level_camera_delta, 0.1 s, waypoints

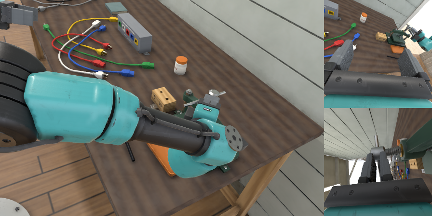R 179 433 508, 35 0 94, 1 100 -1, 12. L -340 349 725, 96 18 21, 26 -31 -91, 94. Camera 614, 8 67 73, 99 -11 0

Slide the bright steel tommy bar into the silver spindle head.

R499500500499499501505 L500500500
